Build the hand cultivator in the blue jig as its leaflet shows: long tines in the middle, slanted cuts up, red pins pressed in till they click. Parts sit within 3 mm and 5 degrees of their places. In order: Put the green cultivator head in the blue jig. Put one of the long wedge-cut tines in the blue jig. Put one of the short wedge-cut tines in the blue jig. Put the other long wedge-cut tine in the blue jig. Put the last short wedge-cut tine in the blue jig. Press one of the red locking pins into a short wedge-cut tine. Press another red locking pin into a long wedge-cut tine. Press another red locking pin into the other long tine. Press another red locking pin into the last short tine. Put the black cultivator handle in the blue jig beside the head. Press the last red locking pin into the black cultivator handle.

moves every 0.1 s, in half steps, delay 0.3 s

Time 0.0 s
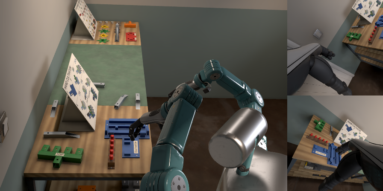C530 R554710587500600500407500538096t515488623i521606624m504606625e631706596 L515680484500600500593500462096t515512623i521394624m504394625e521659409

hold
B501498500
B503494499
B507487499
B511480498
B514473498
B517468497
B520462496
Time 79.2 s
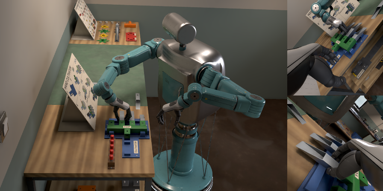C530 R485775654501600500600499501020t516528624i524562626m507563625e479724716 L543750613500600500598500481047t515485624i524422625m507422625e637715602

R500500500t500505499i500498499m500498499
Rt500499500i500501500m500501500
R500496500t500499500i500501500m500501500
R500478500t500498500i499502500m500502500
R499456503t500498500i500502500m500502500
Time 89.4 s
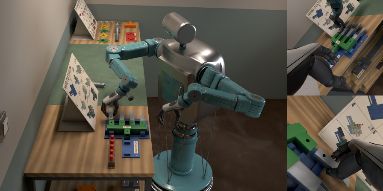C530 R468774663500600506401501486020t516527625i525561626m506562625e467716731 L543750612500600500598500481047t515485624i524422625m507422625e637714602

R499500492
R498498494
R498494494
R500496494496502499500
R504502492494506500500t503518495i497487495
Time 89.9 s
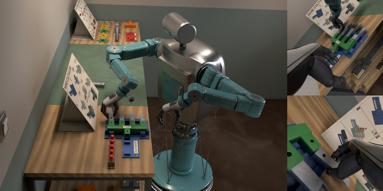C530 R468774661500600509402502482020t516527625i525561626m506562625e468716730 L543750612500600500598500481047t515485624i524422625m507422625e637714602

R508508491489512499500
R509510490487514498500e503506495
R506506494491508499500
hold
hold
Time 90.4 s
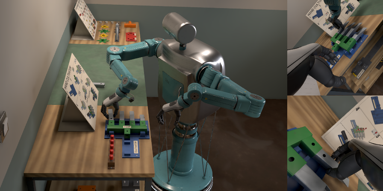C530 R469775659501600502401501488020t516527624i524561626m506562625e468717729 L543750612500600500598500481047t515485624i524422625m507422625e637714602

R500502500500500500500
R501502497
R500502487
R501502477
R502502470
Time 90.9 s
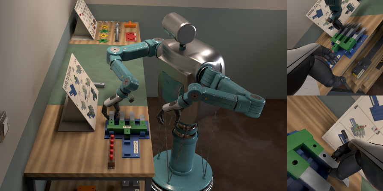C530 R469775658501600500401501490020t516527625i524561625m506562625e468717729 L543750613500600500598500481047t515485624i524422625m507422625e637715602

R503502472
R502502482
hold
L500500500
hold
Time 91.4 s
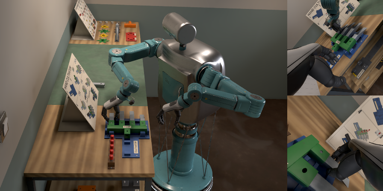C530 R469775652501600500400501490020t516527625i524561625m506561625e472718724 L543750612500600500598500481047t515485624i524422625m507422625e637715602

Rt503513497i498490497m500497500
Rt501505499i499497499m500499500
Rt500499500i500501500m500501500
Rt500499500i500501500
Rt500498500i500502500m500502500
Rt500498500i500502500m500503500
Rt500495500i500507500m500507500
Rt500495500i500509500m500508500
Rt500498500i500507500
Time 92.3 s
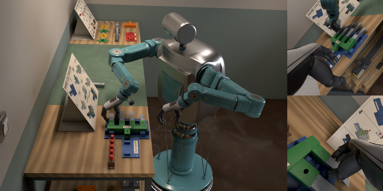C530 R470776652501600500401501490025t515524625i524564626m506563625e472718724 L543750612500600500598500481047t515485624i524422625m507422625e637715602

hold
hold
hold
hold
hold
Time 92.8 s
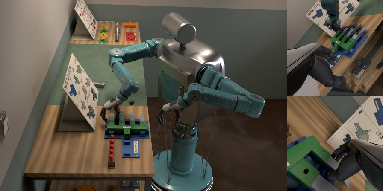C530 R470776652501600500401501490037t515521625i524572626m506572625e472718724 L543750612500600500598500481047t515485624i524422625m507422625e637715602

R500500500500502500500
R502498506501506502500
R505498509501510504500
R504498507
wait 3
Rt500507500i500494500m500495500
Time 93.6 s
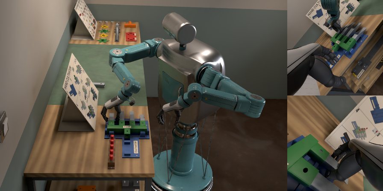C530 R470775653500600500400500495037t515521625i524572626m506572625e472718723 L543750612500600500598500481047t515485624i524422625m507422625e637715602

hold
Ri500494500m500495500
Rt500505500i500493500m500495500
Rt500505500i500494500m500495500
Rt499500500i500498500m500495500
Rt500505499i499497499m500498499
Rt501512497i499494498m500496498
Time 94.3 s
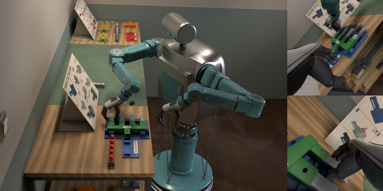C530 R470775653500600500400500495023t516528625i524565626m506566626e472718723 L543750612500600500598500481047t515485624i524422625m507422625e637715602

Rt501519494i499491497m500494497
Rt501519494m500493497
Rt501519494i499489497m500492497
hold
Rm499491497
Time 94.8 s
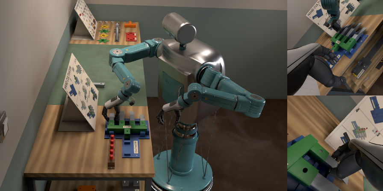C530 R470775653500600500400500495020t515529625i524564626m506564625e472718723 L543750612500600500598500481047t515485624i524422625m507422625e637715602

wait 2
R502500493
R502500487
R501500485
R502500487
R501500491
hold
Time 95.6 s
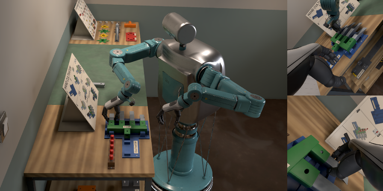C530 R470775652500600500400500495020t515529625i525563626m506564626e473718722 L543750612500600500598500481047t515485624i524422625m507422625e637715602

hold
R502500499t502514496i498492497m500494497 L478504499500502500500t500497500i500503500m500502500
R501500502t501505499i499497499m500498499 L453508497t500495500i500505500m500505500
Rt500499500i500501500m500501500 L422514495500504500500t500495500
R500496500t500499500m500501500 L403516493t500498500i500501500m499500500e408466465
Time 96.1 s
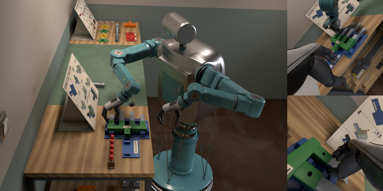C530 R470775651499600501400500495020t515529624i524563626m506564626e474718721 L543750613500600500598500481047t515485624i524422625m507422625e635714602

R500476500t500498500i500502500m500502500 L390518493499504503500t500493499i499503500m500502500e393464471
R499450503t500498500i500502500m500502500 L384518493499506503500t500499500i500501500m500501500e387470479
R498424518500494500500t500495500i500507500m500505500 L382518493501506502500t500494499i500504499m500504499e382478487
R494414540500484500500t500490500i500511500m500510500 L380518494501506502500t500502500i500499500m500501500
R489432575500466500500t500490500i500511500m500511500e447454592 L380518494499506503500
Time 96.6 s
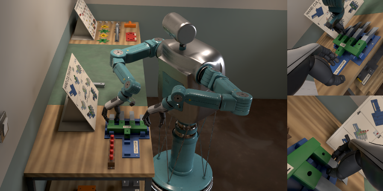C530 R471772651500600500400500495025t515526625i524566626m506566626e473715722 L520754611501600500597499477036t515478624i524428625m506426625e610706594

R485462606500454500500e435468632 L382520493m500499501
R482482622502448499500t500497500m500503500 L386520494499504503500
R483488626501446497500 L397522495499504503500
R483488626501444497500 L427524495499504503500
R483488626502444499500i500499500 L456524496
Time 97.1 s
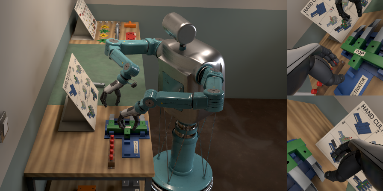C530 R468756668499600499405499469047t515516625i524578626m506578626e461706748 L489759610501600501596500473036t515479624i523427625m506427625e579706597

R485490625502444499500 L480516496
R485490625501444497500e545512679
R483490626501446497500
R483488624502446499500 L502498499500500500500
R485490619502448499500
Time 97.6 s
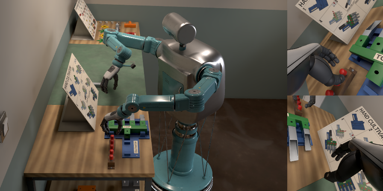C530 R464753701499600500432499426047t515515625i524578626m506578626e463709795 L474764609500600500595500470036t515479624i523427625m506427625e568710600

R484490609499452498500 L500500500
R486492585499462498500
R490494558500474500500
R495498529502486499500
R497500509
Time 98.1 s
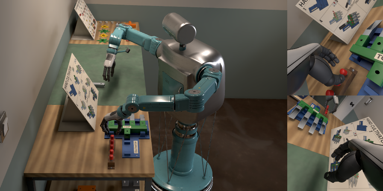C530 R461750732499600499472499404047t515515625i524578626m506578626e484714826 L475764609500600500595500470036t515479624i523427625m506427625e568710600

hold
hold
L500514500t500498501i500502500m500503500
L500528500t500496501i500505500m500505500e496506501
L500534500t500496500m500505500
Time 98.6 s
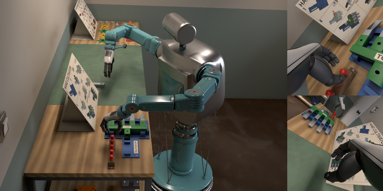C530 R460749737500600500481500402047t515515625i524578626m506578626e486715828 L474764609500600500595500470036t515479624i523427625m506427625e568710600

L500528500t500495500i500505500m500505500
L500520500t500495500i500505500m500505500
Li500505500m500505500
Lt500495500i500505500m500505500
Lt500495500i500505500m500505500
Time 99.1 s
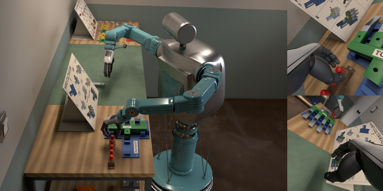C530 R460749737500600500480500402047t515515625i524578626m506578626e486714828 L475771609500600500595500470026t515474624i523433625m506433625e568712600

Lt500495500i500505500m500505500
Lt500495500i500505500m500505500
Lt499500500i500505500m500501500
Lt500495498i500502499m500502498
L500500500t501487496i499504498m500506497
